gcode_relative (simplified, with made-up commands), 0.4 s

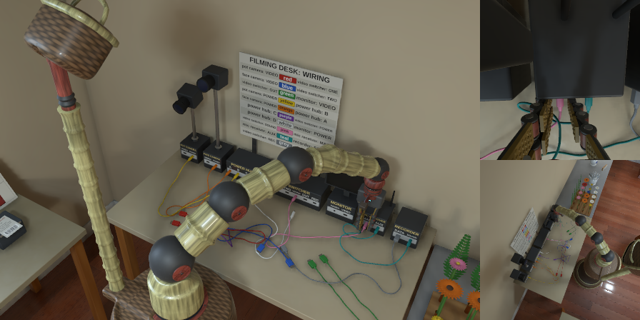R 739 -354 917, 0 0 -100, 1 -100 0, 24. Base. Camera -595 -626 2271, 66 41 -63, 52 -85 -1

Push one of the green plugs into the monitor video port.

G91 G1 X-43.5 Y7.5 Z35.8 A-0.1 B-0.1 C6.5 S24.0
